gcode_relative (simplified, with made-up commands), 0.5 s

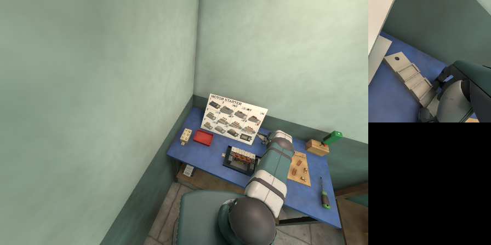R 657 -411 -4, 4 6 -100, 75 -66 0, 22, tips 17 21 107, 18 72 107, 6 44 71. Base. Camera 15 180 956, 62 6 -78, 9 -100 0

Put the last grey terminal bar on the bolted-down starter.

G91 G1 X-4.3 Y-2.0 Z11.2 A0.0 B0.0 C-0.3 S7.3
M100 (thumb) 0.4 1.2 -1.0
M100 (index) -0.1 -1.2 -0.2
M100 (middle) 0.0 0.1 -4.2
